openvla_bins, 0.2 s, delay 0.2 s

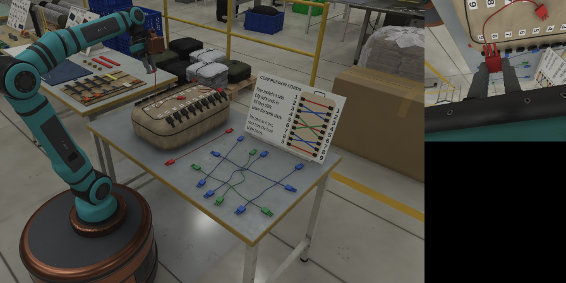R -266 -315 1438, 31 90 31, 60 -44 67, 22. Camera 884, 0 -83 -56

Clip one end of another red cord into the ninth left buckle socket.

114 152 148 125 131 125 0
